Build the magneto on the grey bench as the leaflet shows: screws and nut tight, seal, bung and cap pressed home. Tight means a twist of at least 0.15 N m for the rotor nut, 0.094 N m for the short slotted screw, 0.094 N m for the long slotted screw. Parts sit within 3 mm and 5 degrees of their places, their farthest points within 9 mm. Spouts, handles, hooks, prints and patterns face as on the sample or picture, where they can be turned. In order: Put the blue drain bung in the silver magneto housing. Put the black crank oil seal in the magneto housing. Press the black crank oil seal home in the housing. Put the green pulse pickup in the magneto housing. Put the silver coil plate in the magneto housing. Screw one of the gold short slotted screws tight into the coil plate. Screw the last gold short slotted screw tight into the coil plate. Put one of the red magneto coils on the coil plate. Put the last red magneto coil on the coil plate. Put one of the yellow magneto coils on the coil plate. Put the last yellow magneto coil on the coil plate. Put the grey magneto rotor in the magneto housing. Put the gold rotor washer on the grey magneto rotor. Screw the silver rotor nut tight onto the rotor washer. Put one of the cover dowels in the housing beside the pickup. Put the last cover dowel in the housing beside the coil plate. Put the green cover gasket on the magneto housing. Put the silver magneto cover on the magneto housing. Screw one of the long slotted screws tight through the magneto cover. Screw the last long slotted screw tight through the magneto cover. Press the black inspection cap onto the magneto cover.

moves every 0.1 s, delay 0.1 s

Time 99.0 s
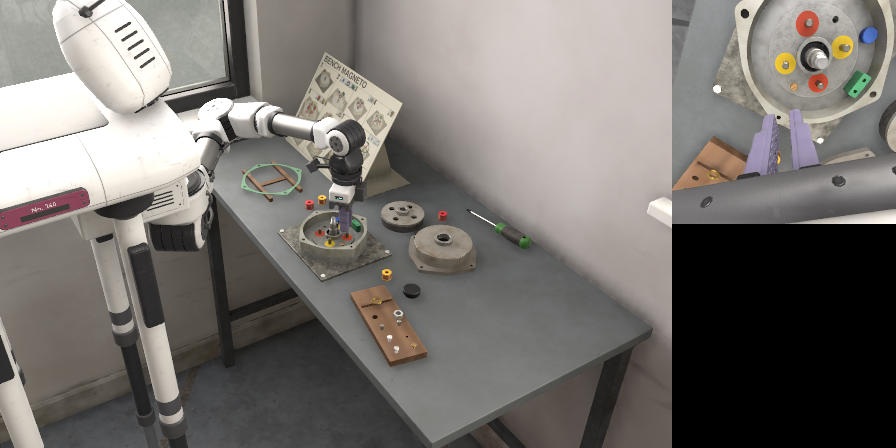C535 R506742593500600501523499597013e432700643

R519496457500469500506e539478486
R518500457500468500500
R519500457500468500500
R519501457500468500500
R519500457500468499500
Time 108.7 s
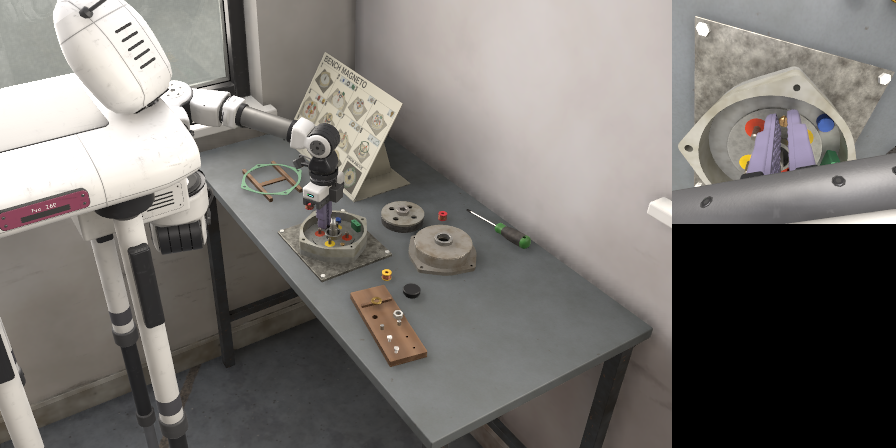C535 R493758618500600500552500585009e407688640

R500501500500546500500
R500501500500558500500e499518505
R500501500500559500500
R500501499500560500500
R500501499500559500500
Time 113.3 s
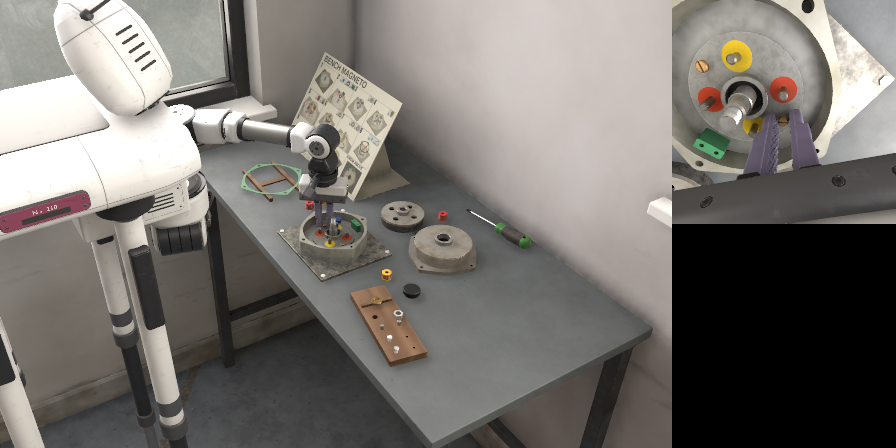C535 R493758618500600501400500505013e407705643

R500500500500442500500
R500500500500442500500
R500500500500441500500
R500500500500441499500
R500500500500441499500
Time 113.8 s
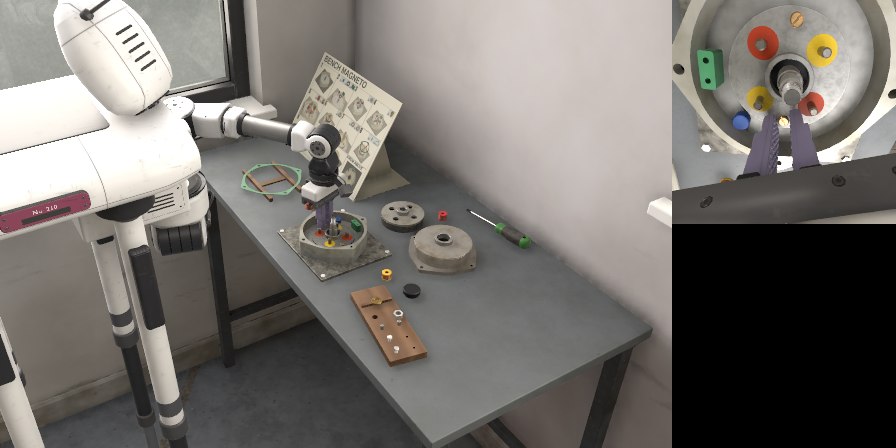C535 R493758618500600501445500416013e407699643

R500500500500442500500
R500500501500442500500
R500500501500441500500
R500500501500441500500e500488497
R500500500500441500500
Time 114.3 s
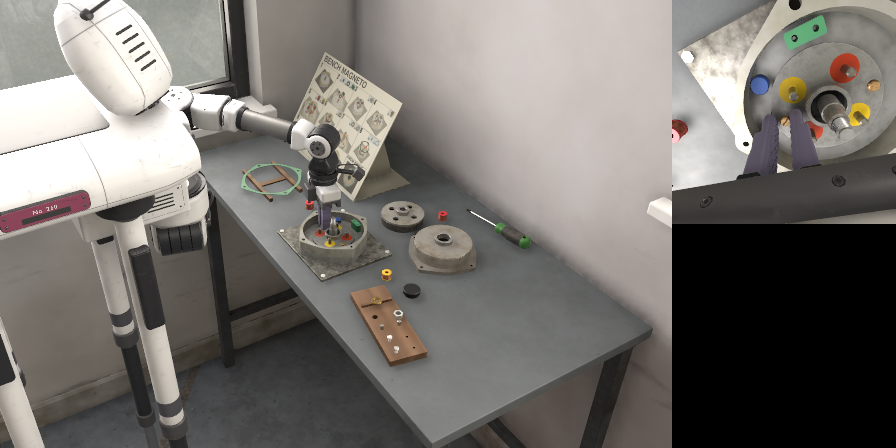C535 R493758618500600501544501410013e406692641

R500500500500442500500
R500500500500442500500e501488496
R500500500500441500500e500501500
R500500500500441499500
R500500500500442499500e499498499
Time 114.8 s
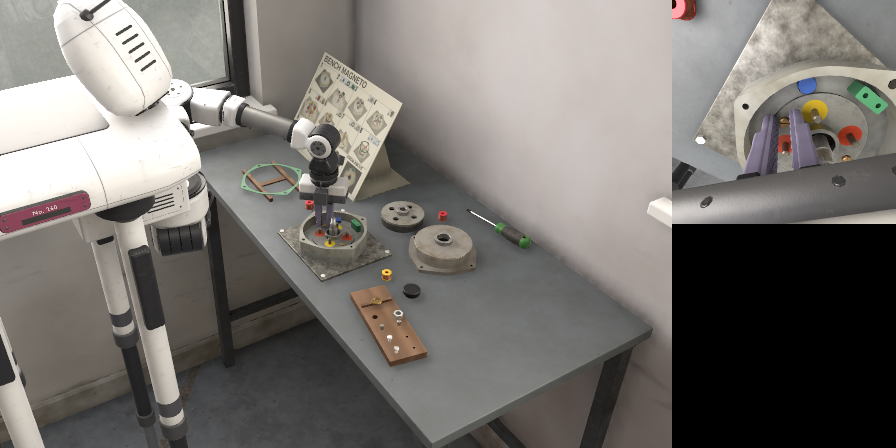C535 R493758618500600500600500493013e407687640

R500499500500442500500e501503501
R500500500500441500500e501503501
R500500500500445500500
R499500500500463500500
R500500500500483500500
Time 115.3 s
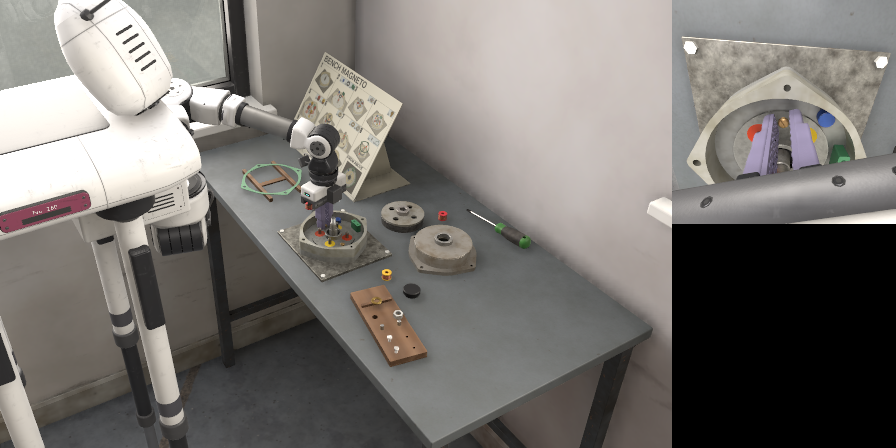C535 R493758618500600501561499579013e407686639

R500500500500495500500
hold
hold
R500500500500500500487
hold
hold
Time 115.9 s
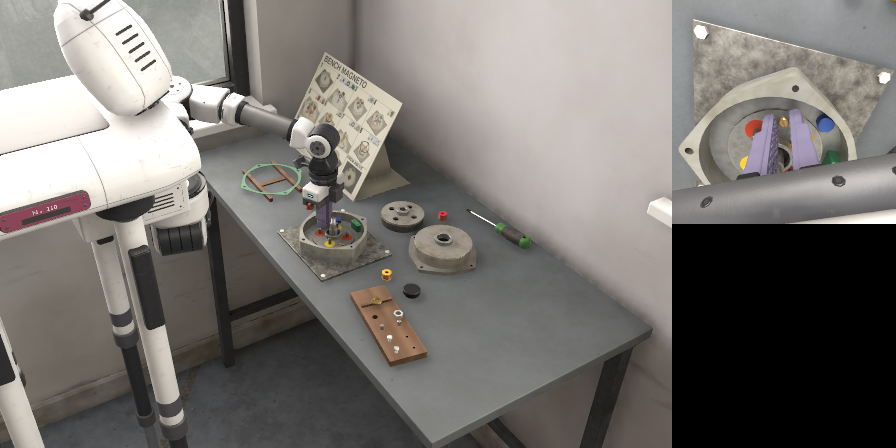C535 R493758618500600501554499584013e407684639

hold
hold
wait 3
R500500500500523500500
R501500500500547500500
R500500500500558500500
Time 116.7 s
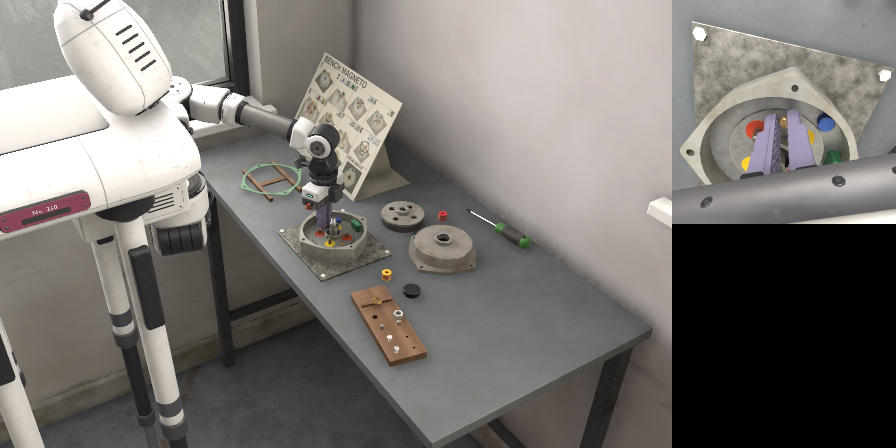C535 R493758618500600501563499578009e407685639

R500500500500559500500e498520506
R500500500500559500500
R500500500500559500500
R500501499500559500500
R500501499500559500500
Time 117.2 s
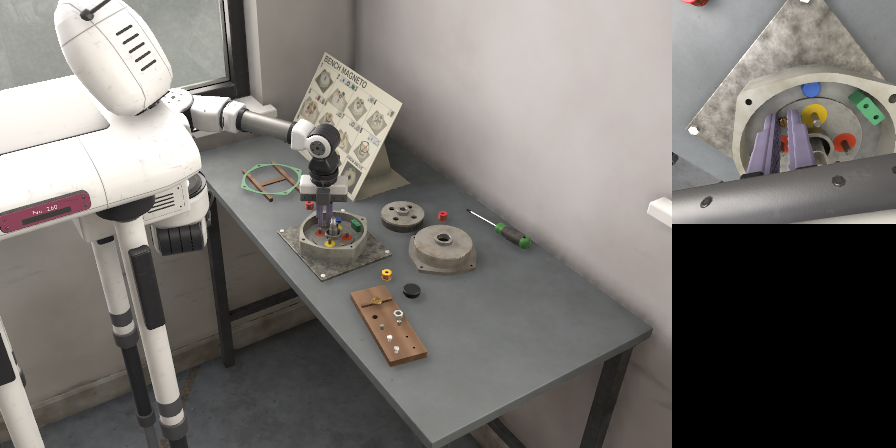C535 R493758618500600501599500486009e406694642

R499501500500559500500
R499501500500559500500
R499501500500559501500
R499501500500559501500e501515503
R499501500500559501500
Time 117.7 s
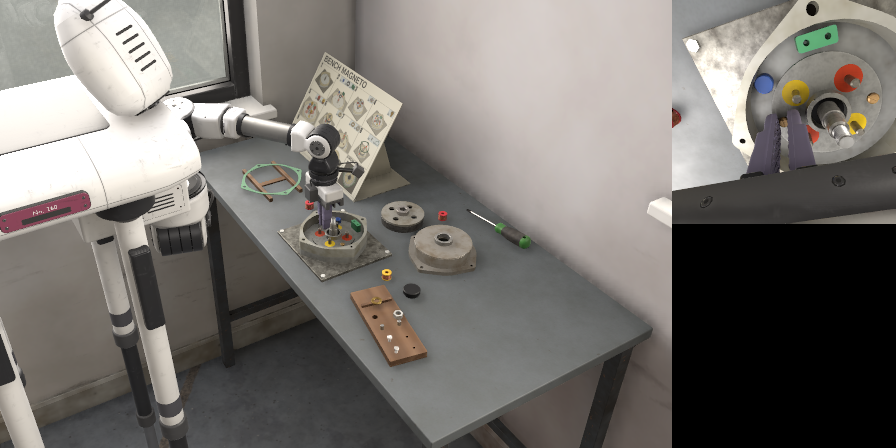C535 R493758618501600501537500407009e407700643

R499501500500559500500
R499501500500559500500
R499501501500559501500
R499501501501559501500
R499501501501559500500
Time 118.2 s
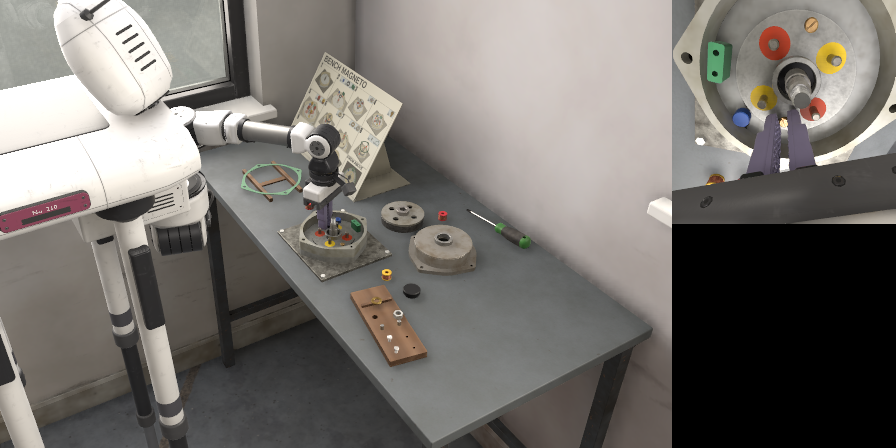C535 R493758618500600500438500421009e407706644

R499501501500559500500
R499501501500559500500
R500501501501559500500e501511501
R500501501501559500500
R500501501501559500500
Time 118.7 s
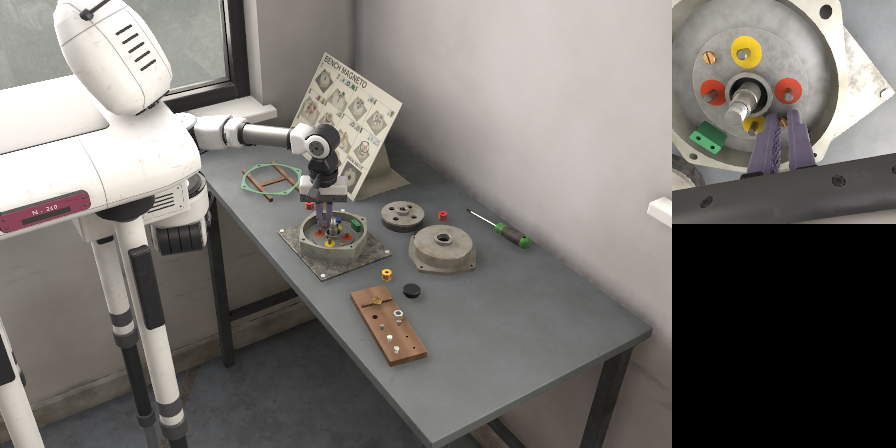C535 R493758618501600500401500514009e407711644

R500501501500559500500
R500501501500559500500
R501501501501559500500
R501501501501559500500e504507500
R501501501500556500500
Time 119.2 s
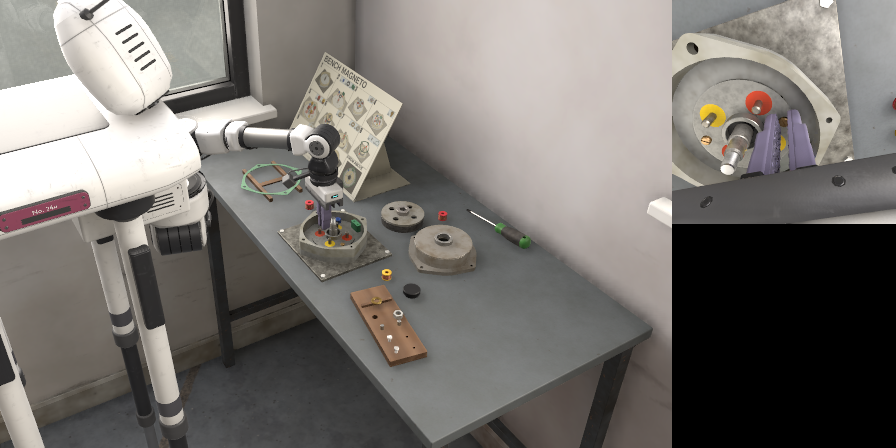C535 R493758618500600500462500593009e408714644

R501501500500538500500
R501501500500518500510
R501501500500505499504
hold
hold
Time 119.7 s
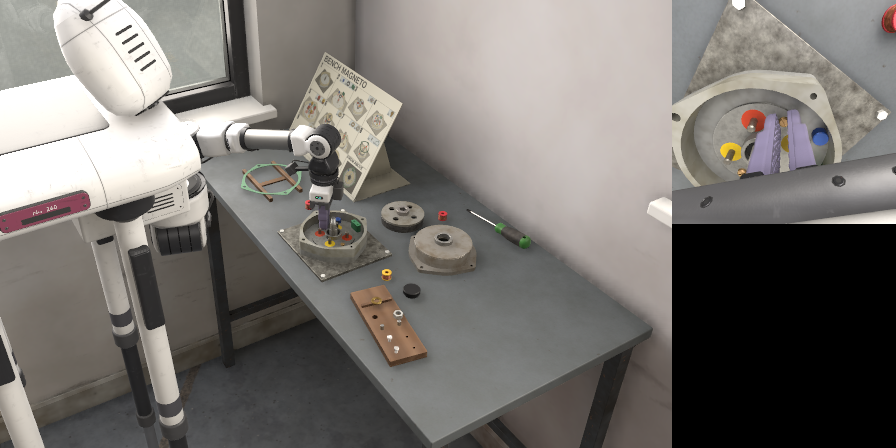C535 R493758618500600500518500598009e409716644

hold
hold
hold
hold
hold
hold
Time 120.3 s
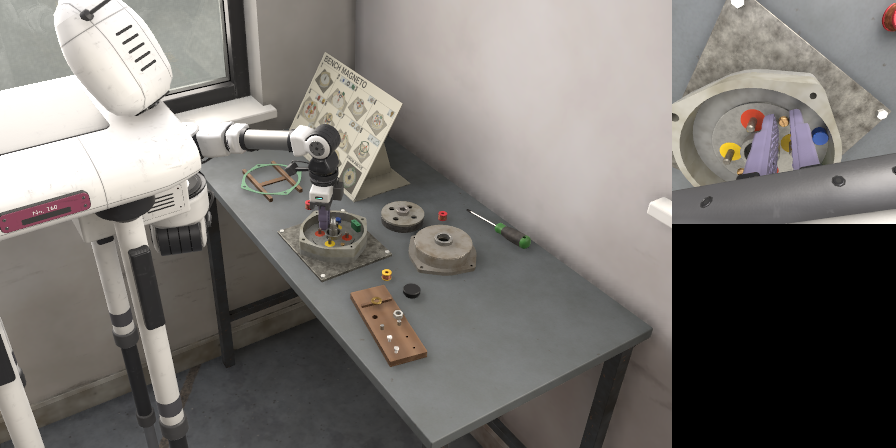C535 R493759618500600500518500598013e408716644

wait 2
R500500500500477500500
R499500500500453501500e497475499
R499500500500442501500
R499499501501441500500
R500500500500441500500
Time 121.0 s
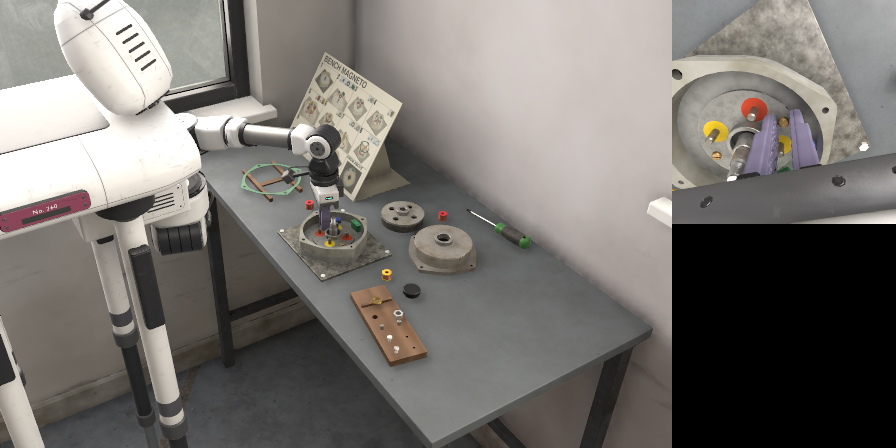C535 R493759618500600500467499594013e408709644

R500500500500441500500
R501500500500441500500
R500499500500441500500
R500500500500441499500
R500500500500441499500
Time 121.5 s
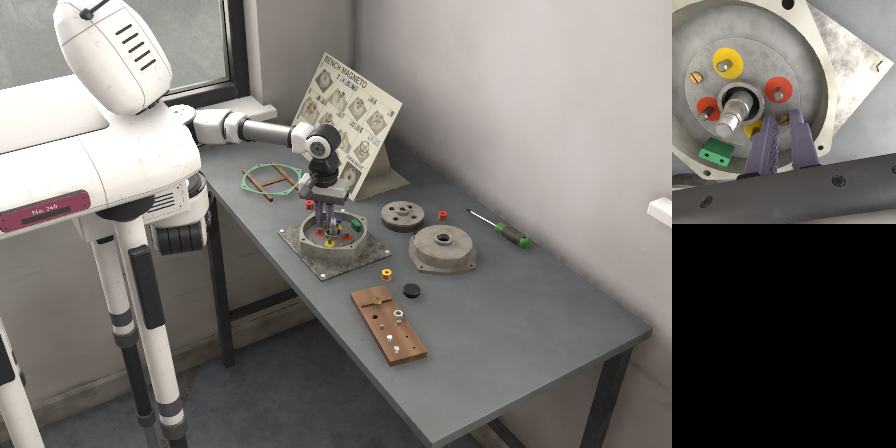C535 R493758618500600501402499518013e407704644

R500500500500441500500
R500499500500441500500
R500500500500441500500
R500500500500441500500
R500500501500441500500e500492498
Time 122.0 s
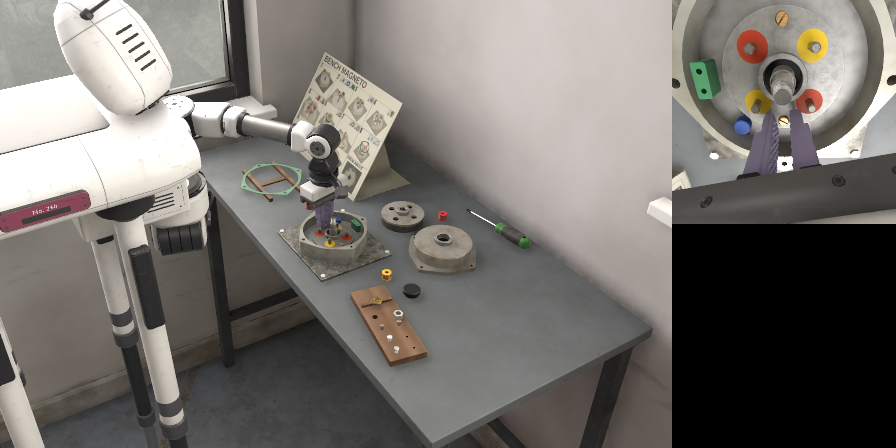C535 R493758618500600501435500424013e407698642

R500499500500441499500e499498499
R500500500500441499500
R500500500500441500500
R499500500500441500500
R500500500500441500500
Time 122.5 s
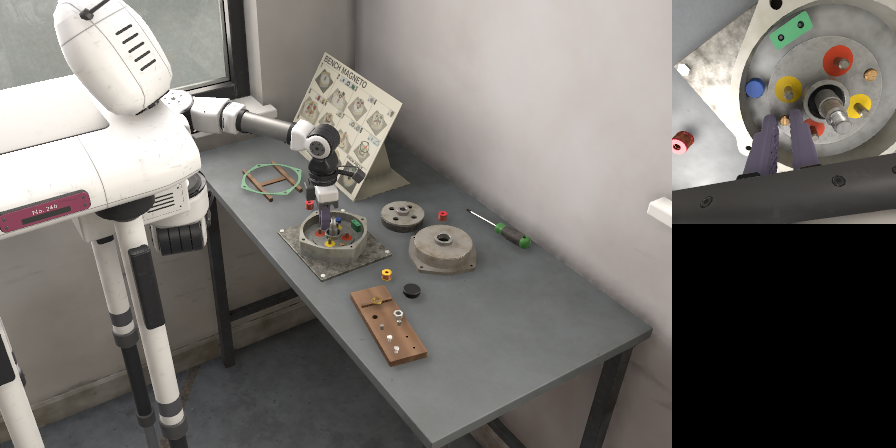C535 R493758618500600501533501406013e406694641

R500500500500441500500
R500499500500441500500
R500500500500441500500e498493498
R500500500500441500500e499497499
R500500500500441500500e499507502
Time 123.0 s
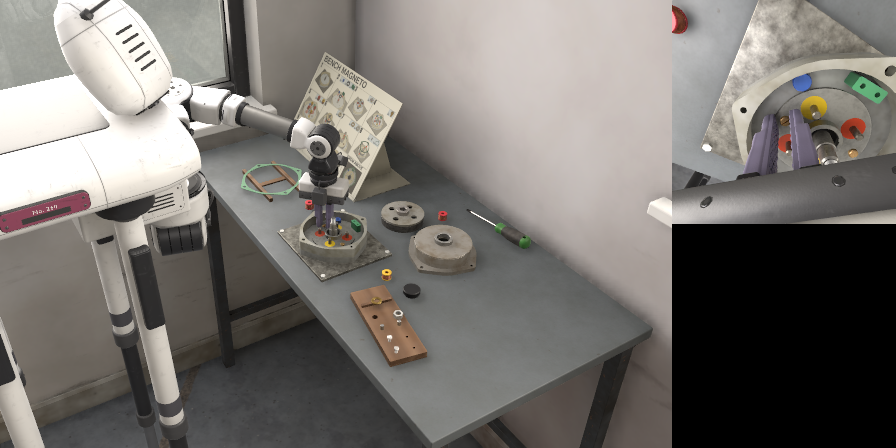C535 R493758618500600501598500481013e407686639

R500499500500441500500e499503501
R500500500500441500500
R500500501500444500500
R500500500500462500500
R500500500500482500500
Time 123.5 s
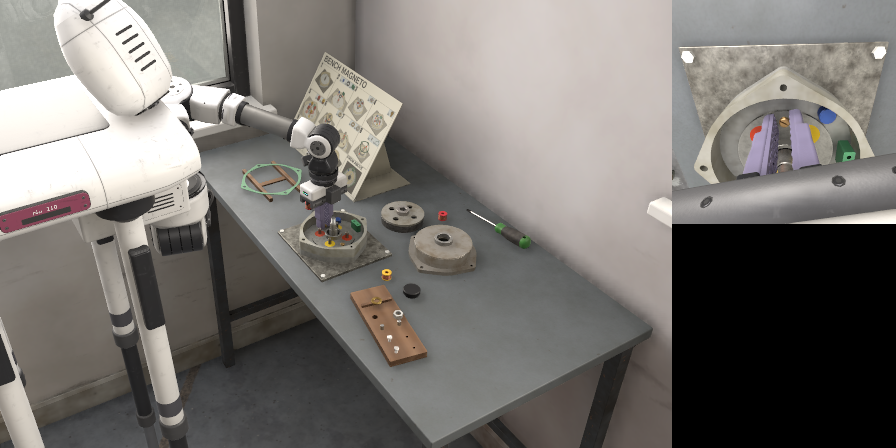C535 R493758618500600500567500574013e407684638

hold
R500500500
hold
R500500500500500500487
hold
hold
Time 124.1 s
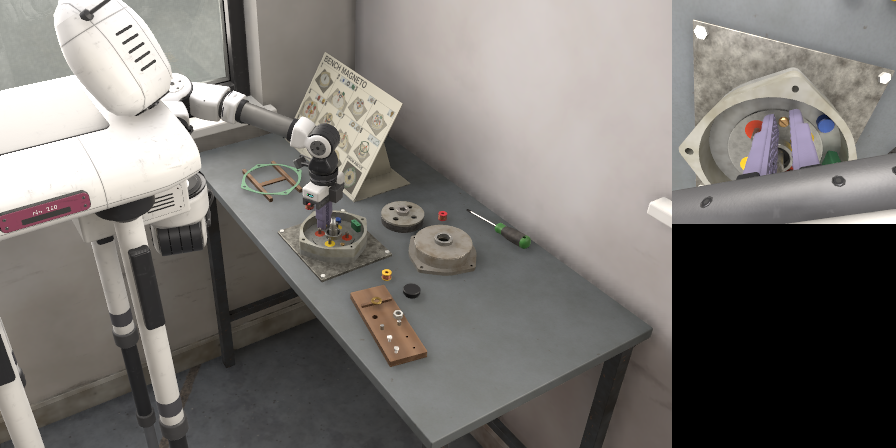C535 R493758618500600500554500584013e407682638

hold
hold
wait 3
R500500500500523500500e499511504
R500500500500547500500
R500500500500558500500
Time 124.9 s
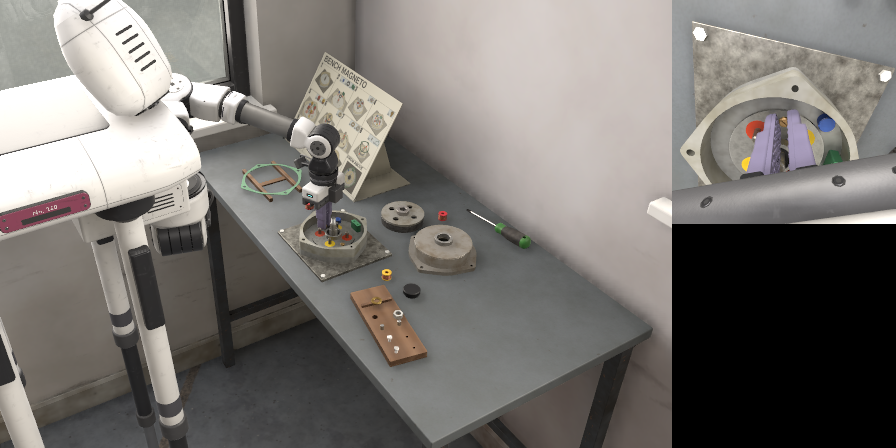C535 R493758618500600500563500578009e407684638

R500500500500559500500
R500500500500559500500
R500500500500559500500
R499500499500559500500
R499500499500559500500e499518504
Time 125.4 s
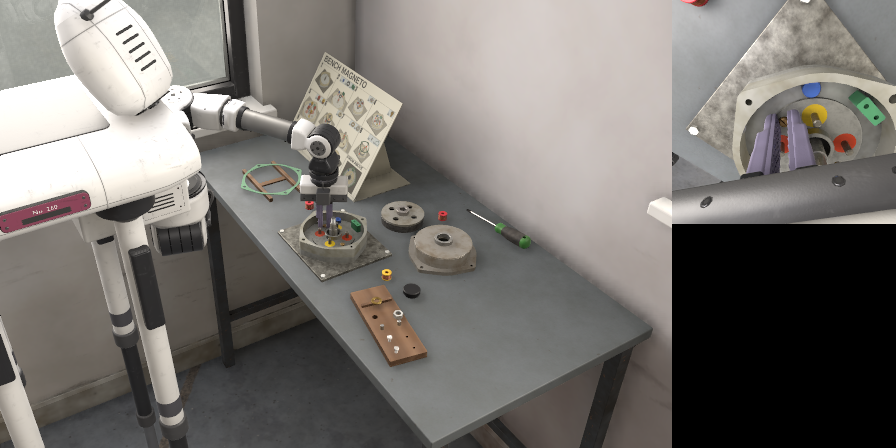C535 R493758618500600501599500486009e407692641

R499500499500559500500
R499500499500559501500
R498500500500559501500
R498500500500559501500
R498500500500559501500
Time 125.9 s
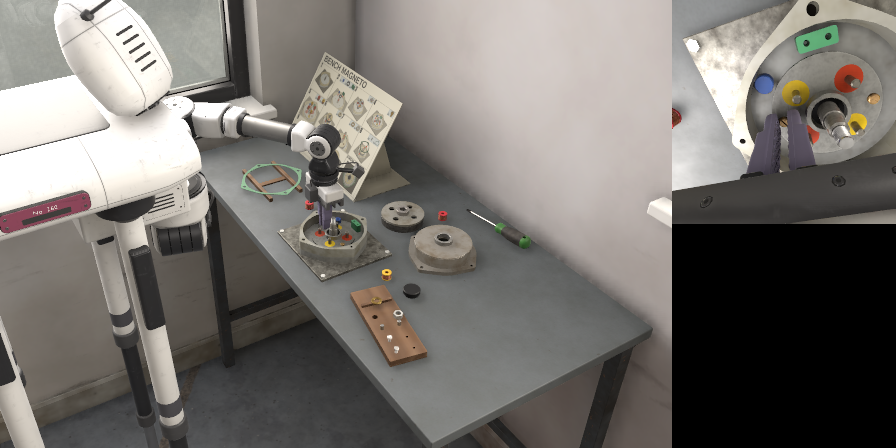C535 R493758618500600501537501407009e407700643

R498500500500559501500
R498500500500559501500
R498500501500559501500
R498500501500560501500
R498501501501559501500
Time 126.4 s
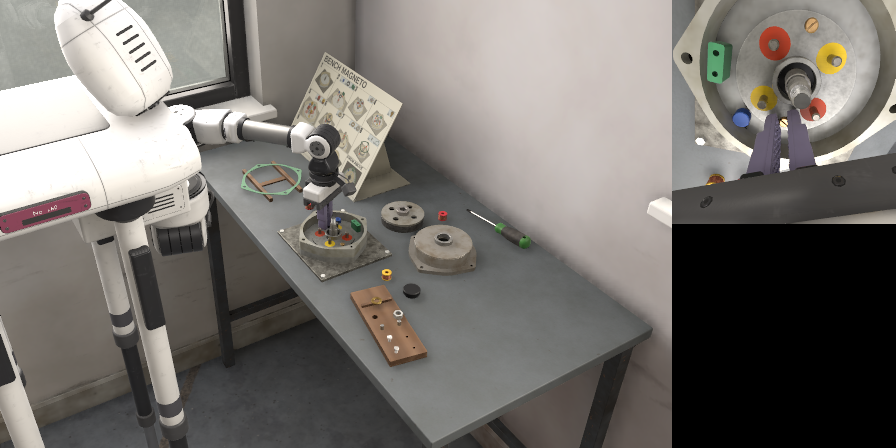C535 R493758618501600500438501421009e407705644

R499501501501559501500e501512502
R499501501501559501500
R499501502500559501500
R499501502500559500500
R499501502500559500500
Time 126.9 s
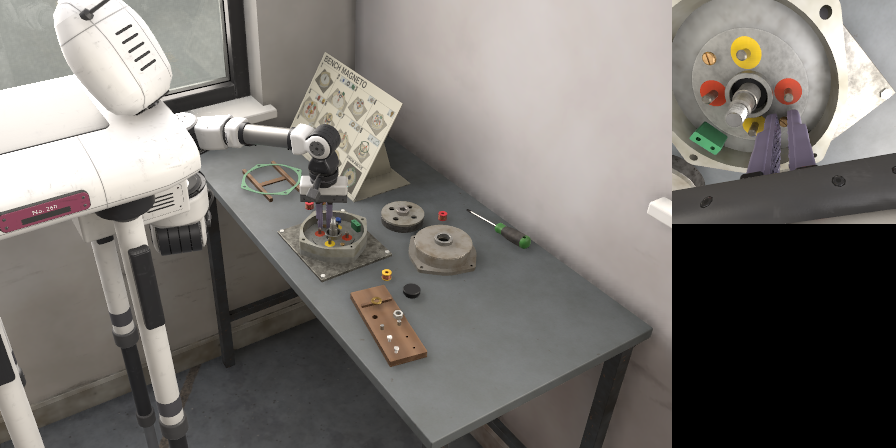C535 R493758618500600500401500514009e408710644

R500501501501559500500
R500501501501559500500
R500501501501559500500
R500501501500559500500
R501501501500555500500e502508501
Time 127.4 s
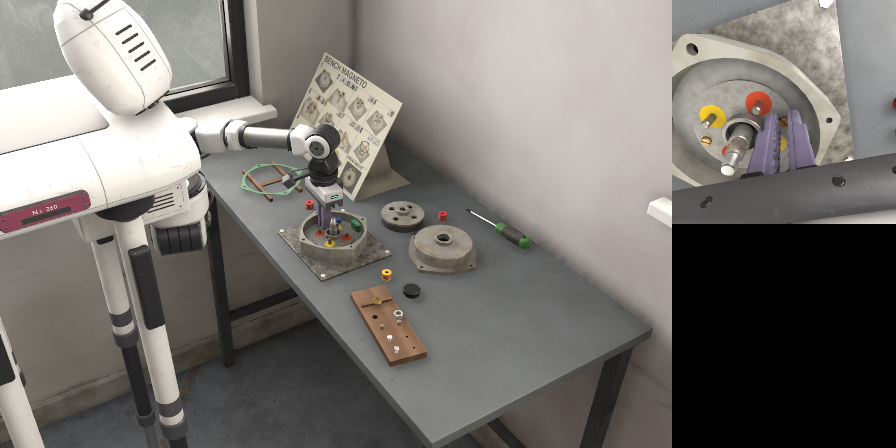C535 R492758618500600500463500593009e408714644

R501501501500538500500
R501501500500518500510
R501501500500505500504
hold
hold
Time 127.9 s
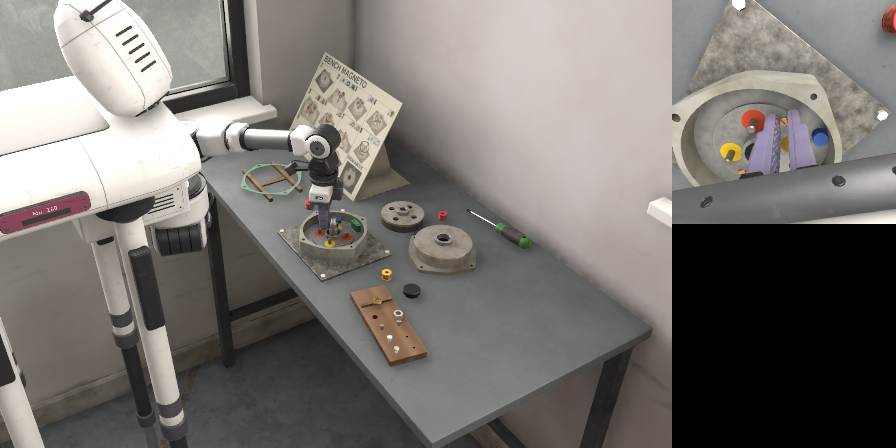C535 R493759618499600500518500598016e409716644

hold
hold
R500499500501477499500
R499499500501453499500
R499500500500441500500
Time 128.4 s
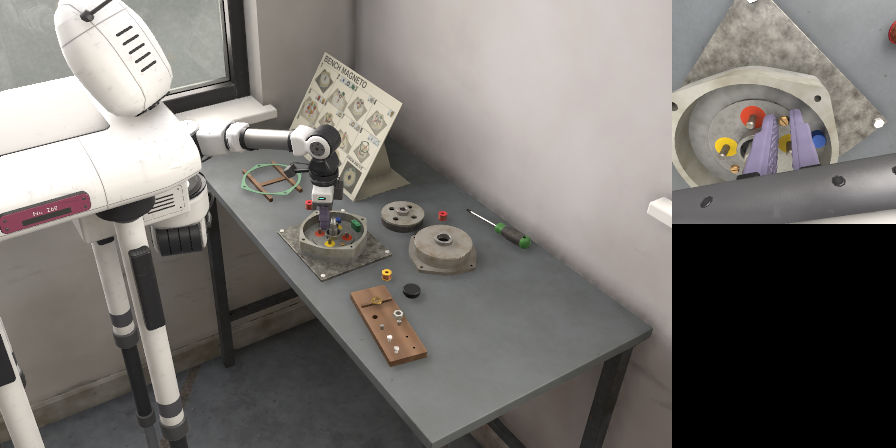C535 R493758618500600501497499600013e409715644

R500500500499441500500e498495500
R500500500499441500500
R500500500500441500500
R500500500500441500500
R500500500500441500500e498496500
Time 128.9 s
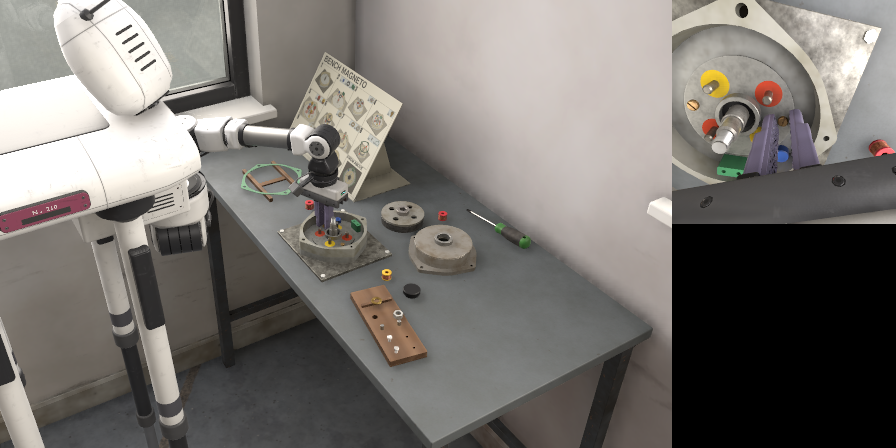C535 R493759618500600501412500548013e408712644

R500500500500441500500
R500500500500441500500
R500500500500441500500
R500500500500441500500
R500500500500441499500
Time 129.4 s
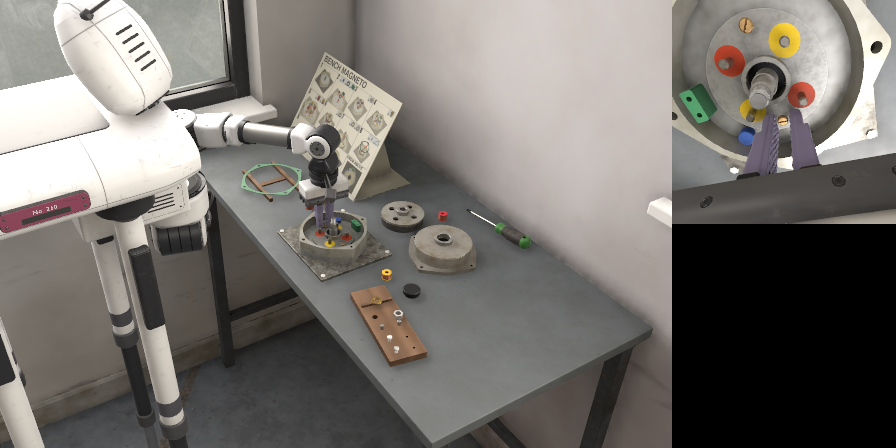C535 R493759618500600501415500448013e407708644

R500499500500441499500
R500499500500441500500
R500500500500441500500e500492499
R500500500500441500500
R500500500500441499500
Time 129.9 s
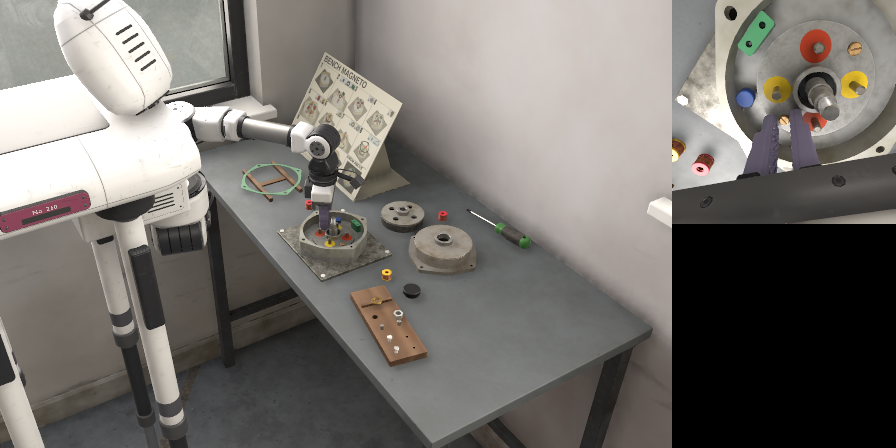C535 R493758618500600501502501400013e407702643

R500499501500441500500
R500500500500441500500
R500500500500441500500
R499500500500441499500
R499499500500441499500
